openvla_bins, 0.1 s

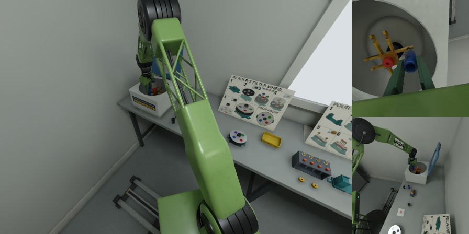R -210 -205 1073, 0 69 72, -53 61 -59, 28. Base. Head -12 46. Camera 794, 0 -69 -72

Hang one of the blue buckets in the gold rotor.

127 134 134 128 128 128 43 128 128 128 128 128
